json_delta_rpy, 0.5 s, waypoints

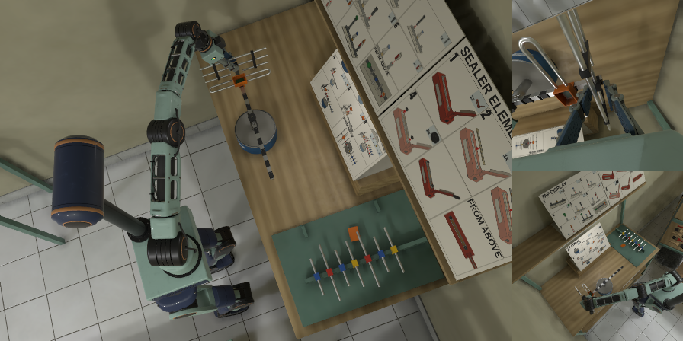R 428 620 196, 39 -2 -92, 4 100 0, 29. Base. Camera 370 -372 1782, 0 33 -94, 94 -32 -11

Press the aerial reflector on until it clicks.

{"arm": {"position": {"x": -0.2, "y": -0.7, "z": 1.4}, "grip": 0.00}, "base": {"forward": 0.0, "left": -0.1, "turn_left": 0.0}}
